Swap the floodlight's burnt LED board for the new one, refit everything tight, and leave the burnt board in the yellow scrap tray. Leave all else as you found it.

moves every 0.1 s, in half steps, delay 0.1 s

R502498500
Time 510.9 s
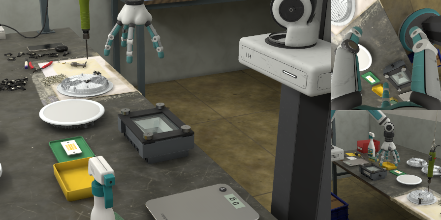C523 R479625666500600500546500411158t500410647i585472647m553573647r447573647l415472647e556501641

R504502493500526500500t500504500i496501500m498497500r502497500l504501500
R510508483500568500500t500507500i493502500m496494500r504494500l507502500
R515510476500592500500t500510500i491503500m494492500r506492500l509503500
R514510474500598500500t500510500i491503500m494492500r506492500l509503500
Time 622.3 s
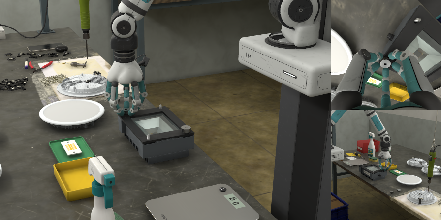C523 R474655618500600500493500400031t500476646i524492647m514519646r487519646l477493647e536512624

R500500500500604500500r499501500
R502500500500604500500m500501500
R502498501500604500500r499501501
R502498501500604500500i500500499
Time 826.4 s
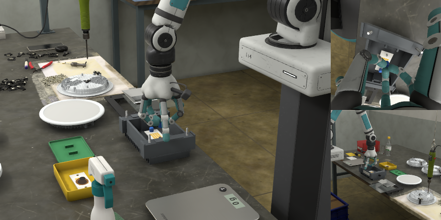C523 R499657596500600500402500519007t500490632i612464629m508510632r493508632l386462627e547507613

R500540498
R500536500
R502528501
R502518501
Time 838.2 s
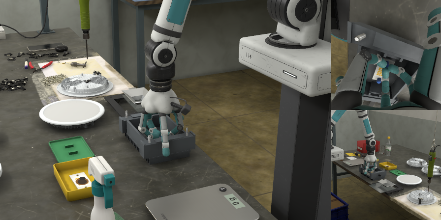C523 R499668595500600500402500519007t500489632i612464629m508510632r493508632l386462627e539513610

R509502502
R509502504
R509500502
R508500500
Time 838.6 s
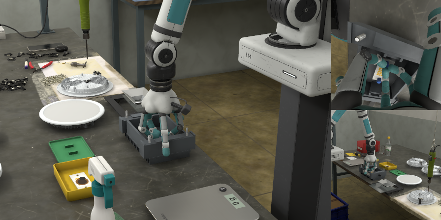C523 R499668595499600500402500519007t500490632i612464629m508511632r493509632l386462627e539512610

R506500501
R504502501
R502504501
R502506501
hold
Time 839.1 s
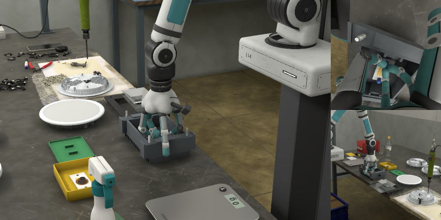C523 R499668595500600500402500519007t500490632i612464629m508511632r493509632l386462627e539513610

R505502497
hold
R505500497
R504498493
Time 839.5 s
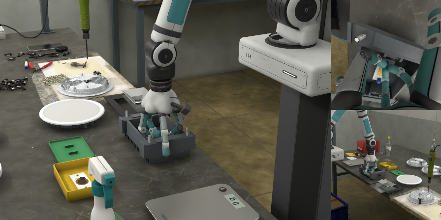C523 R499668595500600500402500519007t500490632i612464629m508511632r493509632l386462627e539513610

R504498499
R501500504
R501502506
R501504504
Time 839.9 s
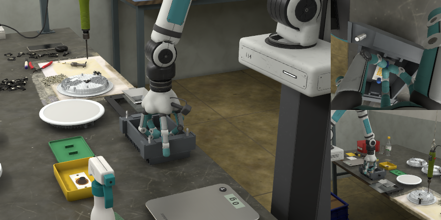C523 R499668595500600500402500519007t500490632i612464629m508510632r493508632l386462627e539513610

R501506504
R500506502
R499504502
R499502504
R501502504
hold
R502504501
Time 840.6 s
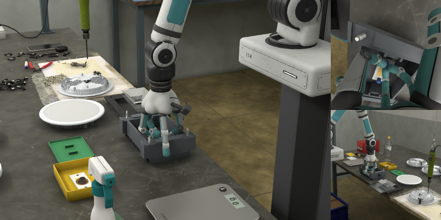C523 R499668595500600500402500519007t500489632i612464629m508510632r493508632l386462627e539513610

hold
R500504502
R497502503
R495502503
R495500503
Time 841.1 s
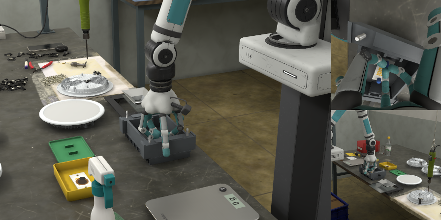C523 R499668595500600500402500519007t500489632i612464629m508510632r493508632l386462627e539513610

R493498504
R497500503
R500500502
R500502502
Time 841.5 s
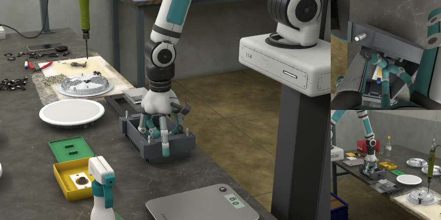C523 R499668595500600500402500519007t500489632i612464629m508510632r493508632l386462627e539513610

R500504502
hold
R499504502
R497500505
R494500508
R494500508
R496498507
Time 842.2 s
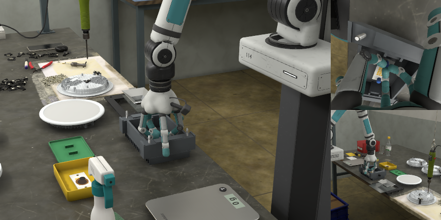C523 R499668595500600500402500518007t500489632i612464629m508510632r493508632l386462627e539513610

R501498504
R502500501
R502502501
R500504502
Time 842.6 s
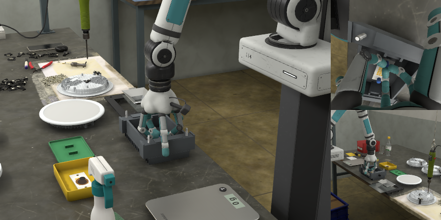C523 R499668595500600500402500519007t500489632i612464629m508510632r493508632l386462627e539513610

R501506504
hold
R500502508
R500502510
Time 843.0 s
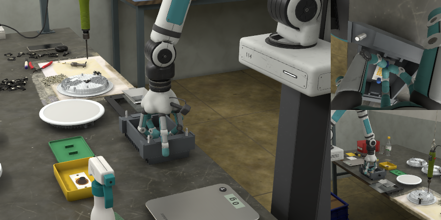C523 R499668595500600500402500519007t500489632i612464629m508510632r493508632l386462627e539513610

R501502512
R503498512
R503498505
R504502499
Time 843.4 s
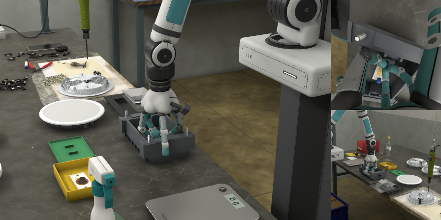C523 R499668596500600500402500518007t500489632i612464629m508510632r493508632l386462627e539513611

R502504500
R502506500
hold
R502506501
